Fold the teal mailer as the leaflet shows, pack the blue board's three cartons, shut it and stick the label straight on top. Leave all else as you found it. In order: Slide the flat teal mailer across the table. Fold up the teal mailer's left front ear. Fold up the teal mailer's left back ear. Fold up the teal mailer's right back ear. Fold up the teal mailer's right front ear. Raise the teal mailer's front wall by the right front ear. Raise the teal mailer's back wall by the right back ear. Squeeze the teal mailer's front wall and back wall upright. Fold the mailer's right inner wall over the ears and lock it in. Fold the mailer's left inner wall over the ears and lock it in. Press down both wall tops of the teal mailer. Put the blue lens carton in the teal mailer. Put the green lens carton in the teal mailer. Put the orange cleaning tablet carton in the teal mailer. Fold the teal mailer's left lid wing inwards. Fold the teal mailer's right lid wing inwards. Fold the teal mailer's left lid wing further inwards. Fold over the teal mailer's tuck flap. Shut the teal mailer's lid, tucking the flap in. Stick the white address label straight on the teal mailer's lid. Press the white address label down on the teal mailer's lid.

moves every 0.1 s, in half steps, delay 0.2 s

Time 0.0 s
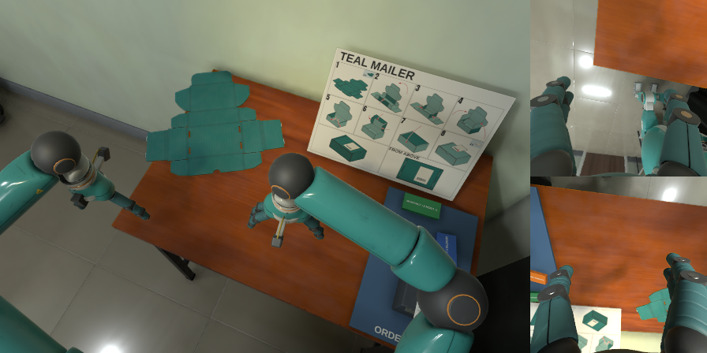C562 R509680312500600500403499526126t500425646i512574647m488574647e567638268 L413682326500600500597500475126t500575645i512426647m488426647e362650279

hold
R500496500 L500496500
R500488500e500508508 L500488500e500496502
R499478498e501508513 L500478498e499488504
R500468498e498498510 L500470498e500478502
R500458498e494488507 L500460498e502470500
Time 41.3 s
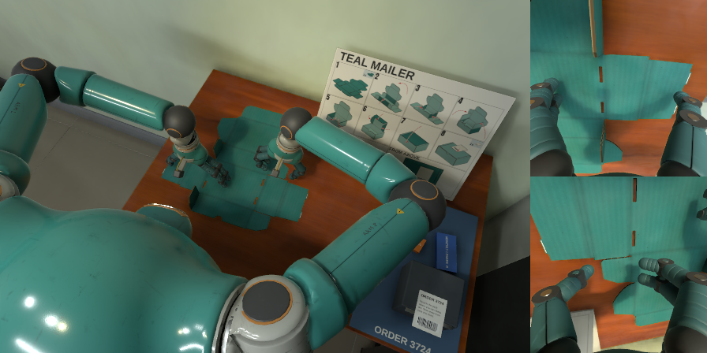C562 R507714366484598506408483535057t500458643i512532632m488532633e564641306 L452719368500600500406500535126t500586638i512414639m488414639e382640380

R507510506t500510499i500494497m500495498 L500512500t500493504i500508504m500508504
R507510506t500498500i500499499m500500499 L498514500t500495502i500505503m500506503
R505510505t500499496 L498516501t500490504i500509504m500510504
R505508505t500500497i500499500m500499500 L496518501t500490505m500508504
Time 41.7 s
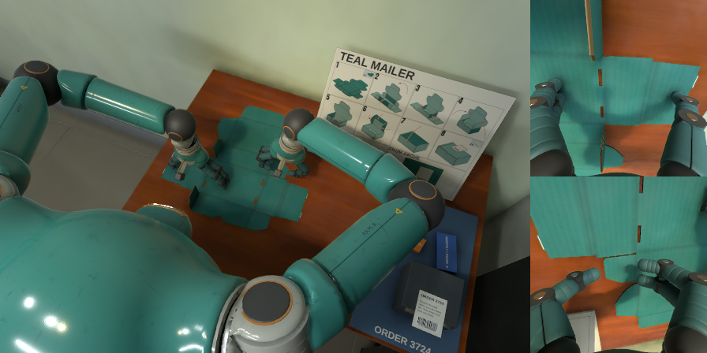C562 R509717367484598506408483535043t500469635i512529630m488529631e563642306 L452721367500600500406500535126t500583641i512419642m488419642e382641380

R505506505t500507498i500494498m500494498 L496522501t500492504i500506503m500506503
R503504505t500500498i500501500m500501500 Lt500493504
L496524501t500494503i500504502m500504502
Lt500496502i500502501m500502501
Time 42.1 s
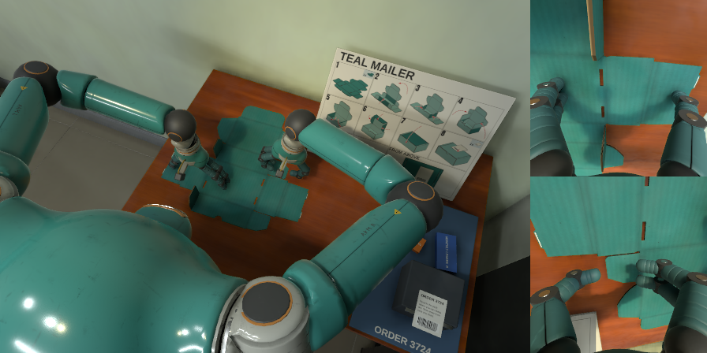C562 R510718368484598506408483535039t500471631i512527629m488527629e563643306 L452721367501600500407501535126t500583641i512420642m488419642e382641380

R501500502 Lt500497502i500501501m500501501
Lt500498501
Lt500499501i500499500m500500501
Lm500499500
R503498505
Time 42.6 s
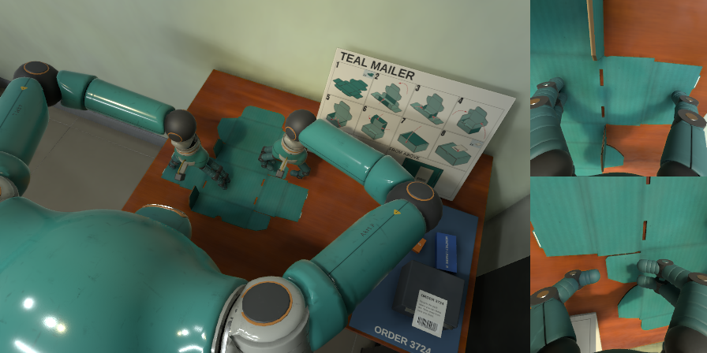C562 R510719368484598506408483535046t500468629i512530630m488531630e563643306 L452721367501600500407501535126t500584640i512419642m488419642e382641380

R503496507
Lt500499500
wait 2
R499510504
R497518503 Lt500498502m500501500
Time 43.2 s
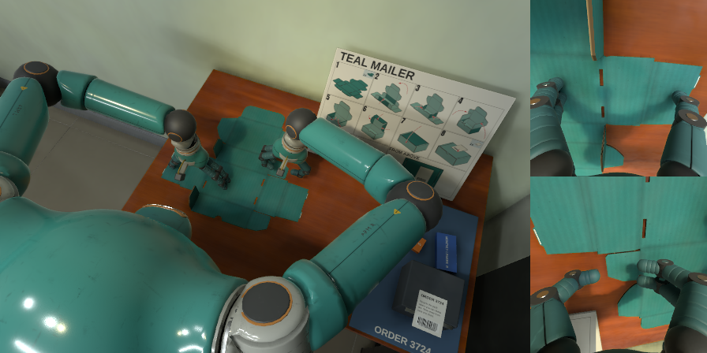C562 R510718369484598506408483535046t500468629i512530630m488531630e563643306 L452721367501600500407501535126t500584640i512418642m488418642e382641380

R495524503 Lt500497502i500501500
R495520503 Lm500502501
R497514503 Lm500501501
Lt500495502i500502501m500502501
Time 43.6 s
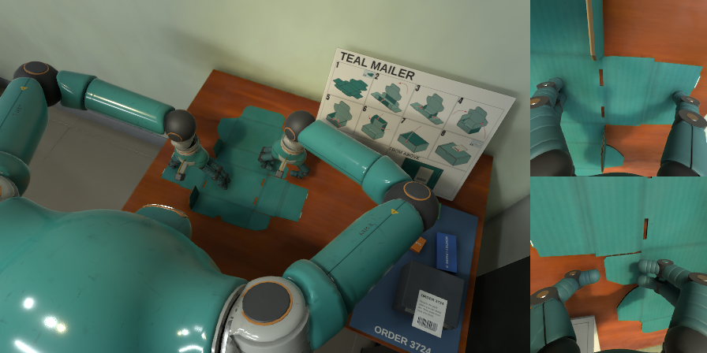C562 R509722369484598506408482535046t500468629i512530630m488531630e562645307 L452721367501600500407501536126t500584640i512418642m488418642e382641380

Rt500500501 Lt500493503i500504502m500504502
Lt500493504m500505502
R500504502 Lt500489506i500507504m500507504
R493502504 Lt500487506i500509504m500509504
R486500507t500500502 Lt500488506i500508504m500508504
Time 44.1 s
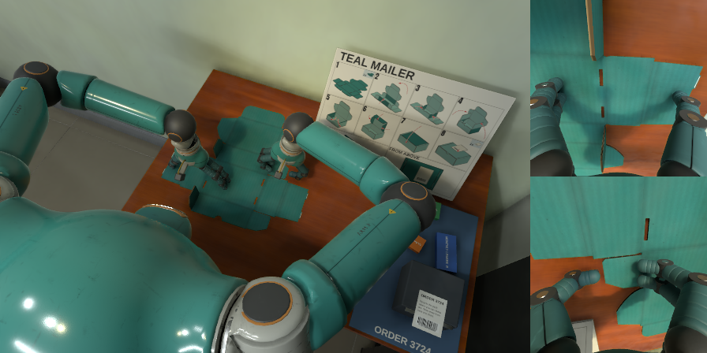C562 R509722369484599506408483535046t500468629i512530630m488531630e561645307 L452721367501600500407501536126t500584640i512418642m488418642e382641380

R483496510 Lt500492504i500505503m500506503
R483492510 Lt500494503i500503502m500504502
R481480510 Lt500496502i500502501m500502501
R479466512t500505499 Lt500497502i500501501m500501501
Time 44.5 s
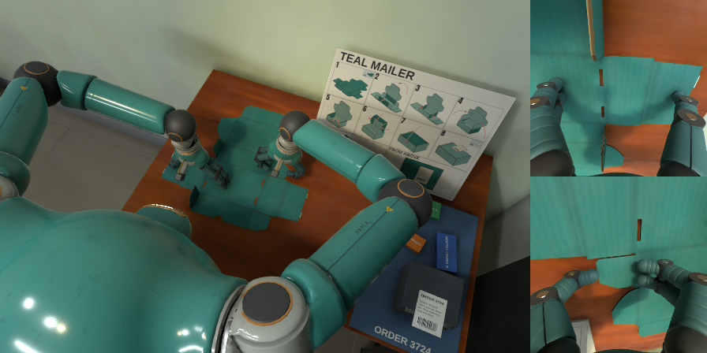C562 R506721370484599506408483536049t500464631i512530630m488531630e560645309 L452721367501600500406501535126t500583640i512419642m488419642e382641380

R468458515 Lt500497501i500501500m500501500
R457460519t500510497 Lt500498501i500501500
R444470522t500512496 Li500499500m500499500
R437484522t500513496e467494537 Lt500496503i500500501m500500501
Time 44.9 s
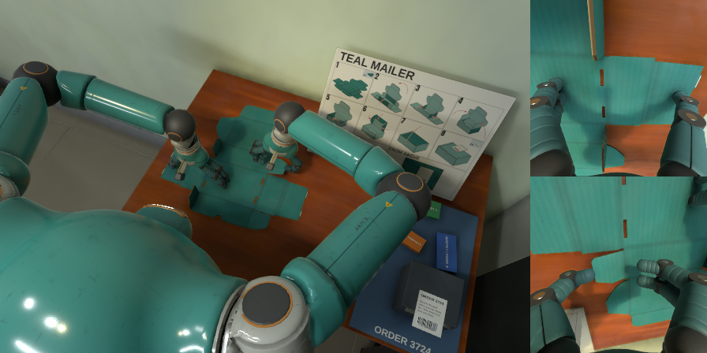C562 R502713372485599506408484536054t500460632i512530630m488531630e558642312 L452721368501600500406501535126t500585639i512419642m488419642e381641380

R433506524t500512498 Lt500492504i500503502m500503502
R444526522t500506501 Lt500490505i500505502m500505502
R457534519t500500503 Lt500493504i500504502m500503502
R466538515t500497503 Lt500494503i500502501m500502501
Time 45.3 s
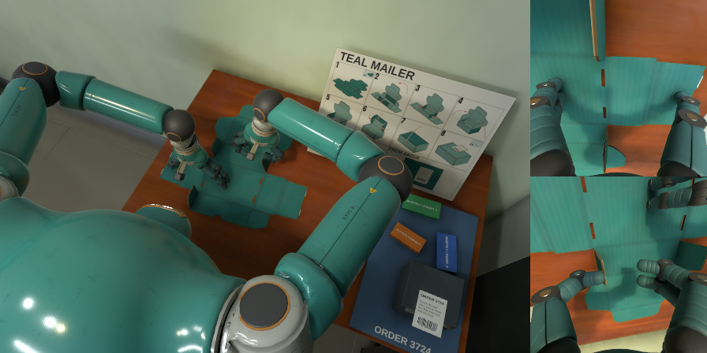C562 R489712377484599506408483535038t500475626i512530630m488531630e550642320 L452721368501600500406501535126t500586639i512418642m488418642e381641380

R477538509t500496502
R488534506t500496502
R497520503t500496501 Lt500495503
R501504502t500496501 Lt500493504i500504502m500504502
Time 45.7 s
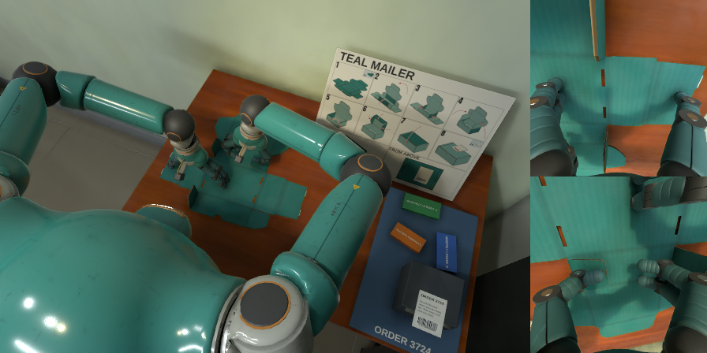C562 R484719378484599506408483535042t500472629i512530630m488531630e545647322 L452721368501600500406501535126t500586639i512418642m488418642e381641380

R511480498t500496501 Lt500491504
R521458490t500496501 Lt500492504
R533450471t500497501
R539462445t500499500 Lt500491505i500505503m500505503
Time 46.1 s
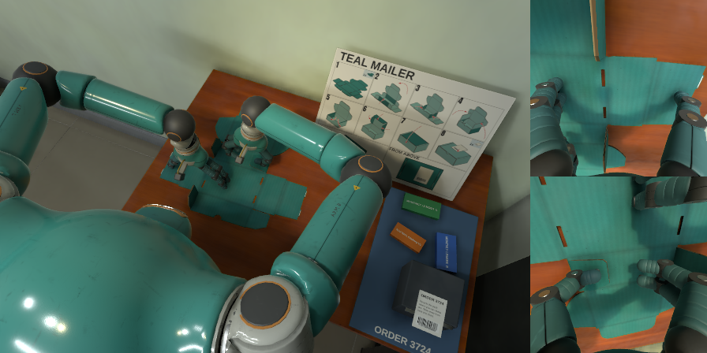C562 R486715378484598507408483535046t500468630i512530630m488531630e548645321 L452721368501600500406501535126t500586639i512418642m488418642e381641380

R534484424e559480450 Lt500490506i500506503m500506503
R523508409t500501499e551490446 Lt500490505
R515520401 Lt500492504i500504502m500504502
R511524400 Lt500493503i500503501m500503501
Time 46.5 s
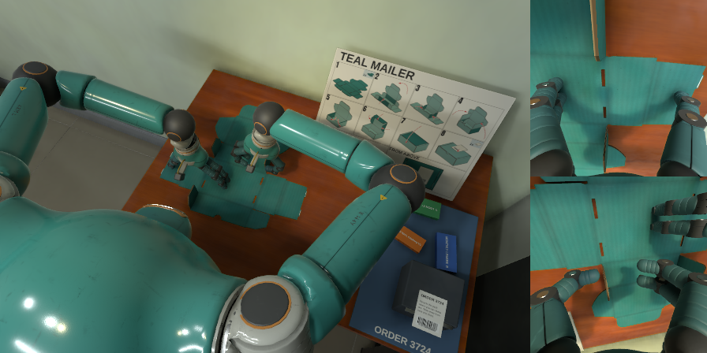C562 R493711362484598507408483535046t500467630i512530630m488531630e560641311 L452721368501600500406501535126t500586639i512418642m488418642e381641380

R508528401 Lt500495503i500502501m500502501
R505528407 Lt500495503i500501501m500501501
R502526420 Lt500493504i500503502m500503502
R500526438 Lt500492504i500504502m500504502
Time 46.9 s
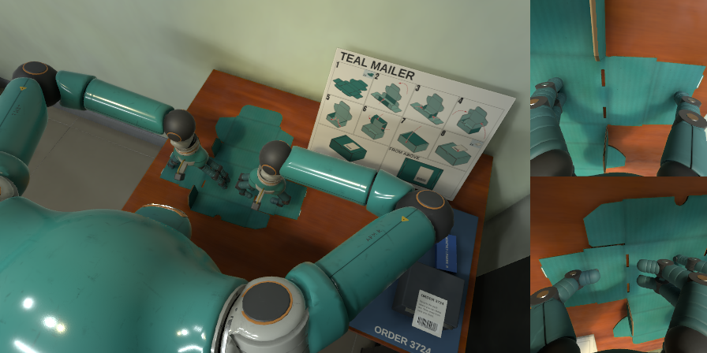C562 R495716341484598507408482535046t500468629i512530630m488531630e568643299 L452721368501600500406501535126t500586639i512418642m488418642e381641380

R498528465 Lt500494503i500503501m500503501
R495526487 Lt500495503i500502501m500502501
R495516497
R498506501 Lt500492504i500504502m500504502
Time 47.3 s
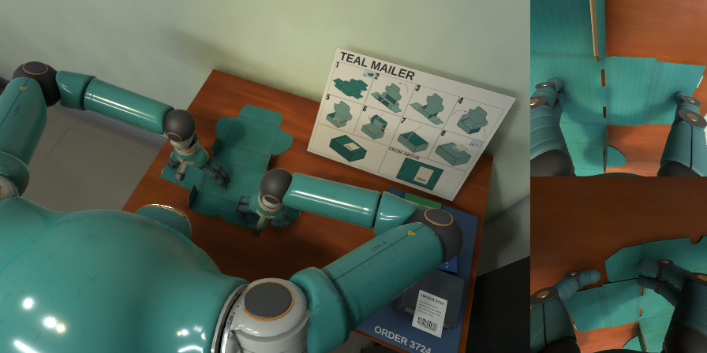C562 R495722332484598507408483535046t500468629i512530630m488531630e569647294 L452721368501600500406501535126t500586639i512418641m488418641e381641380

R500504502t500500501
Lt500493504
hold
R496502507500498500500 Lt500491504i500505502m500505502
R493500513500496502500 Lt500492504i500504502m500504502
R489500514
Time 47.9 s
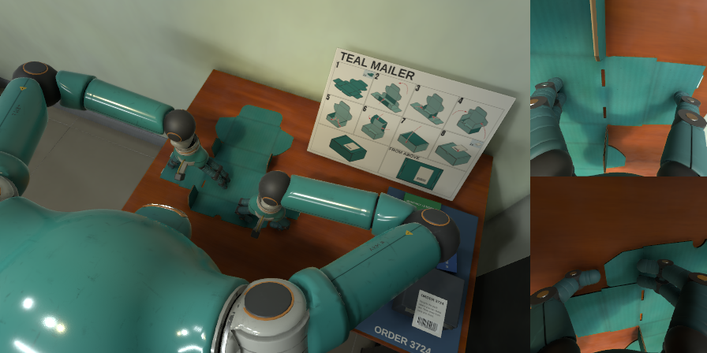C562 R495722332484599506408483535046t500468629i512530630m488531630e569647295 L452721368501600500406501535126t500586639i512418642m488418641e381641380

R485500513t500500501 Lt500491505i500505503m500505503
R486492509500500500500t500500501 Lt500488506i500508504m500508504
R486480509
R481468512 Lt500489505i500506503m500506503
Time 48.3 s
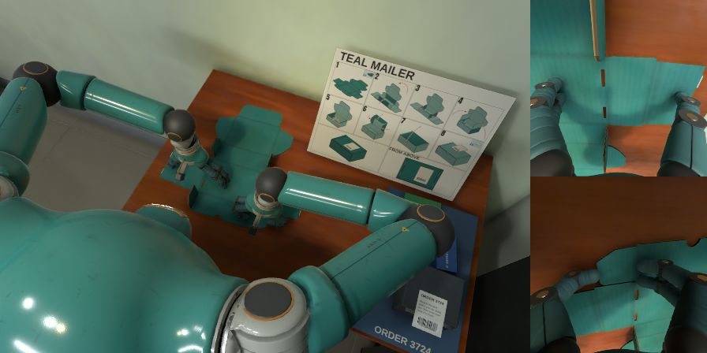C562 R492722333484599506407483534049t500465630i512530630m488531630e567648298 L452721368501600500406501535126t500586639i512418642m488418641e381641380

R474460515t500506498 Lt500491504i500505502m500505502
R463460518t500509497 Lt500492504i500503502m500503502
R452468522t500512497e473490547 Lt500493504
R445482526t500514497 Lt500491505i500504502m500504502
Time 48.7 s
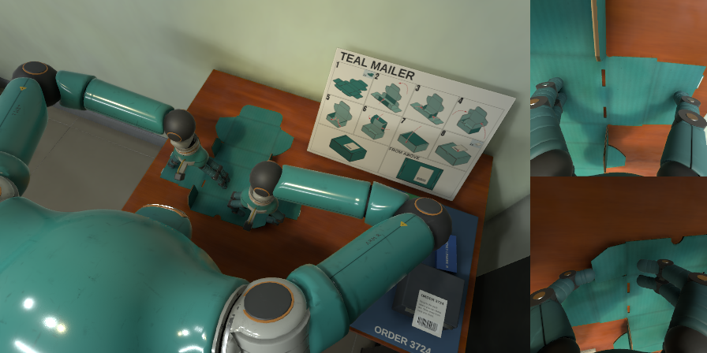C562 R489715335485599506408484534054t500460632i512530630m488531630e565645302 L452721368502600500406501535126t500586639i512419642m488419642e381641380

R440498527t500515498
R447516525t500509501 Lt500493504i500502501m500502501
R454524522t500502503 Lt500494503i500501501m500501501
R463532518t500498503 Lt500495503i500501501m500501501
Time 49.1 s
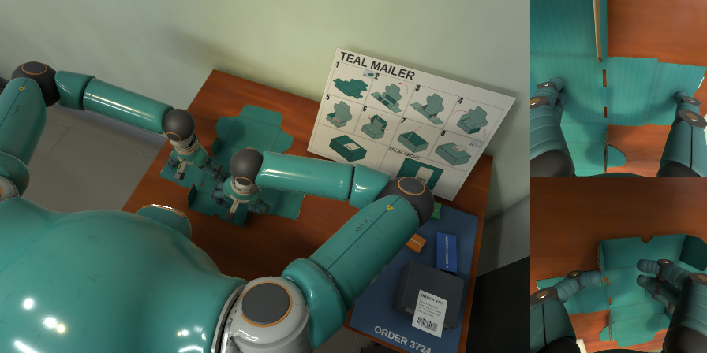C562 R478711339484599506407483534039t500475626i512530630m488531630e557646312 L452721368502600500407502536126t500586639i512419642m488419642e381641380

R471536512t500497503 Lt500496502i500500501m500500501
R482536508t500496502 Li500499500m500499500
R491530504t500495502 Lt500497502
R497518503t500495501
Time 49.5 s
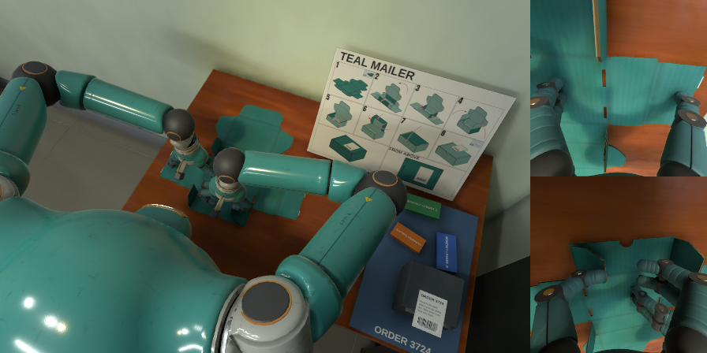C562 R471717341484599506407483534040t500474629i512530630m488531630e551652316 L452721368502600500407502536126t500586639i512419642m488419642e381641380

Rt500495501
Rt500495501
Rt500495501
R504502501t500503501i500496500m500496500
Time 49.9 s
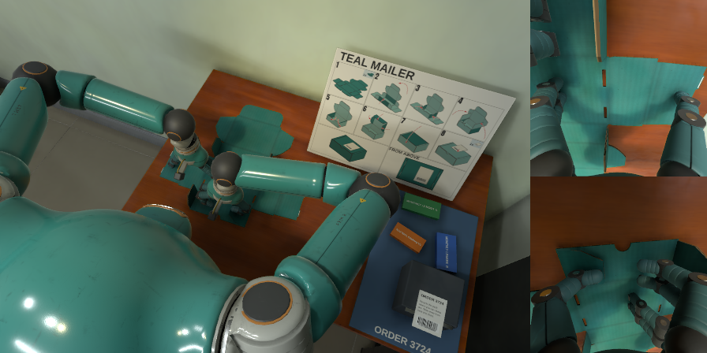C562 R470720342484598506407483534043t500470629i512530630m488531630e550653316 L452721368502600500407501536126t500586639i512418642m488418642e381641380

R506492499507500496500t500505501i500495500m500495500
R509480496514502491500
R509470496519502490500t500503500i500495500m500495500
R512470494519502488500t500502500i500495500m500496500
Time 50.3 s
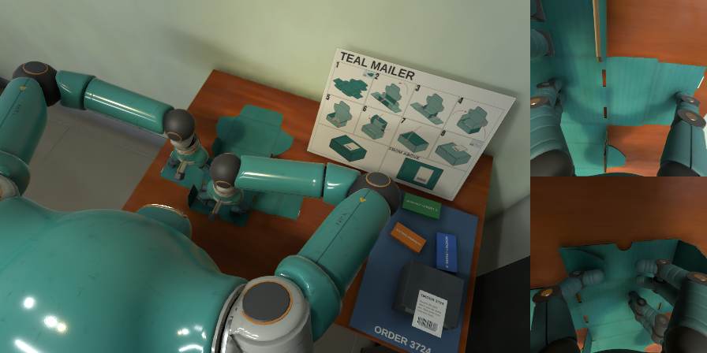C562 R471718342487599511407484533036t500474630i512526630m488527630e550652316 L452721368502600500407501536126t500586639i512418642m488418642e381641380

R514478491520502486500t500502500m500496501
R519486490520502484500t500502500i500495500m500496500
R522492487520502484500t500503500i500495500m500495500
R522496487520502486500t500503500m500495500
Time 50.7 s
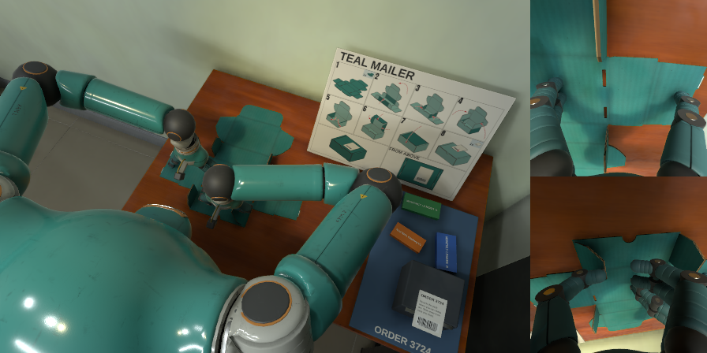C562 R474713340497597526406488533029t500476630i512521630m488522631e550650317 L452721368502600500407501536126t500586639i512418642m488418642e381641380

R522498487518502486500t500504500i500495500m500495500
R524500485518502484500t500504500i500496500m500495500
R528510486518504484500t500504500i500496500m500495500
R532522487514504485500t500504500i500495500m500495500
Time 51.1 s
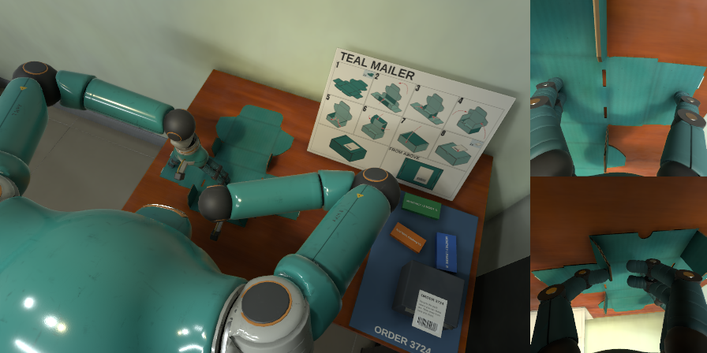C562 R479712337507591540406493533020t500480630i512516630m488517630e549651317 L452721368502600500407501536126t500586639i512418642m488418642e381641380

R529524488511504486500t500504499m500495500
R522518493509504490500t500504499i500495500m500495500
R513512497503502495500t500504500i500495500m500495500
Rt500504500i500495500m500495500
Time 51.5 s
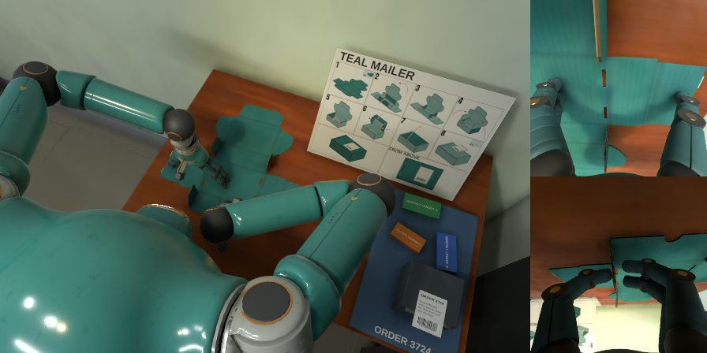C562 R485716335517586548406499535010t500484629i512511630m488511631e549655316 L452721368502600500407501536126t500586639i512418642m488418642e381641380

Rt500504500i500495500m500495500
R500500500500500500500t500504500i500496500m500496500
Rt500502500
Rt500505496i500496497m500496497
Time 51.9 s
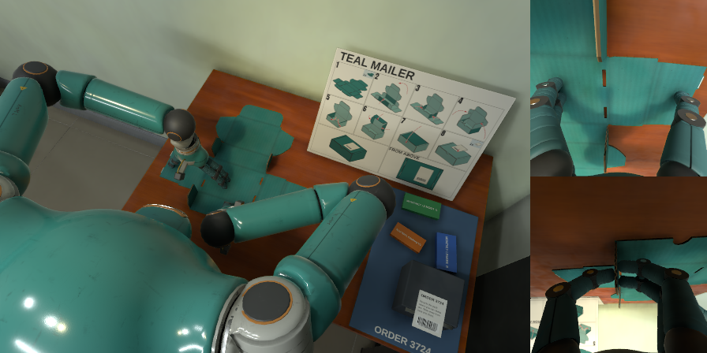C562 R486716335518586548406500535001t500488630i512506631m488506631e549655316 L452721368502600500407501536126t500586639i512418642m488418642e381641380

Rt500511492i500491494m500491494
Rt500515488i500488491m500488491
Rt500514490
Rt500515490i500487492m500487492
R501500502498500500500
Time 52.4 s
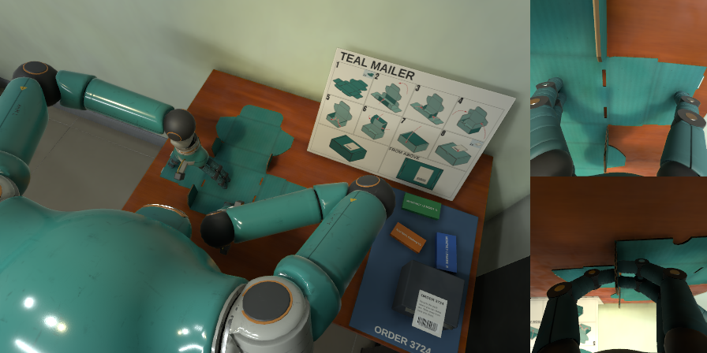C562 R486716335518586548406500535000t500490628i512505630m488505630e549655316 L452721368502600500407501536126t500586639i512418642m488418642e381641380

R503496505487500503500e510478500
R506494510475500509500
R507492512468502513500
R507492514466502515500
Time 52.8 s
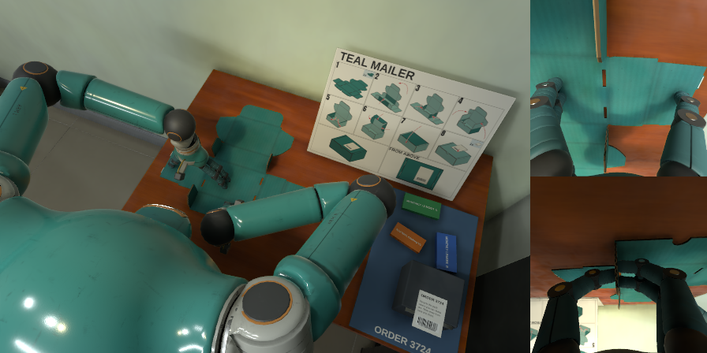C562 R486716335516589543406500535000t500491629i512505630m488505630e551651315 L452721368501600500407501536126t500586639i512418642m488418642e381641380

R507492516464500514500
R507494516464500514500
R506494518466502515500
R508494518464502514500
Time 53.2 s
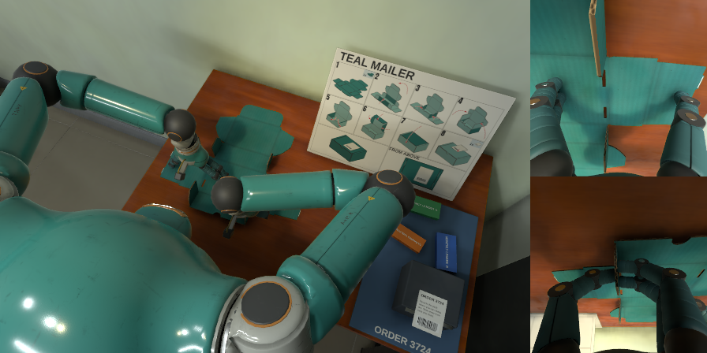C562 R487715337507598519406500535000t500490629i512505631m488505630e556645314 L452721368501600500406501535126t500586639i512417642m488417642e381641380

R508496518464500514500
R508498520464500514500
R508500520466502515500
R508500520464502514500
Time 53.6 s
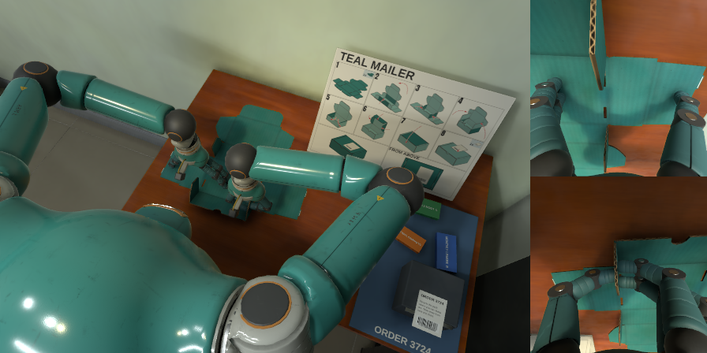C562 R488714339498600493406500535000t500490629i512505631m488505630e556643314 L452721368501600500406501535126t500586639i512417642m488417642e381641380

R508502518464500512500
R506504518464500512500e479510520
R506506518466502515500e475512521
R508506518466500515500
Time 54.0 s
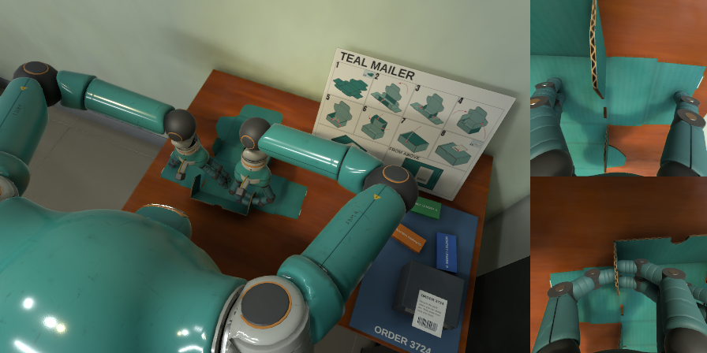C562 R489713342488594468406500535000t500490629i512505631m488505630e553644316 L452721368501600500406501535126t500586639i512417642m488417642e381641380

R508508518464500512500
R506510518464500512500
R507512516464500512500
R505512513464500512500
